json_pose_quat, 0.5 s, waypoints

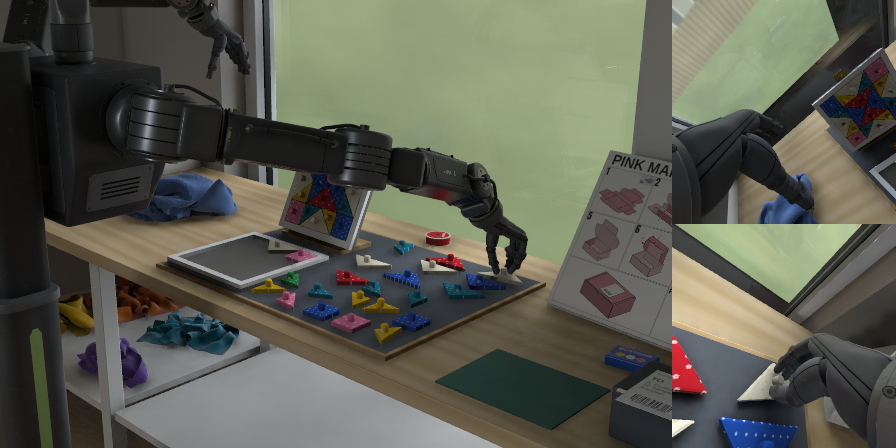R 705 -388 32, 0 0 -100, 92 -38 0, 14, tips 12 25 104, 20 52 105, 5 52 106, -8 34 56, -18 32 50. L 529 209 364, 0 0 -100, -100 0 0, 81, tips 13 10 103, 18 -89 104, 3 -90 105, -11 -90 102, -24 -88 86. Base. Camera -681 -1322 624, 68 68 -29, 71 -71 0
{"right": {"position": [0.705, -0.388, 0.032], "rotation": [0.001, -0.832, -0.555, 0.002], "gripper": 0.014, "thumb": [0.012, 0.025, 0.104], "index": [0.020, 0.052, 0.105], "middle": [0.005, 0.052, 0.106], "ring": [-0.008, 0.034, 0.056], "little": [-0.018, 0.032, 0.050]}, "left": {"position": [0.529, 0.209, 0.364], "rotation": [0.001, 0.707, -0.707, -0.001], "gripper": 0.081, "thumb": [0.013, 0.010, 0.103], "index": [0.018, -0.089, 0.104], "middle": [0.003, -0.090, 0.105], "ring": [-0.011, -0.090, 0.102], "little": [-0.024, -0.088, 0.086]}, "base": [0.000, 0.000, 0.000]}

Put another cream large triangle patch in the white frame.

{"right": {"position": [0.706, -0.388, 0.030], "gripper": 0.000, "thumb": [0.013, 0.027, 0.104], "index": [0.020, 0.042, 0.106], "middle": [0.006, 0.049, 0.105], "ring": [-0.008, 0.034, 0.055], "little": [-0.018, 0.032, 0.049]}, "left": {"rotation": [0.000, 0.707, -0.707, 0.000]}}
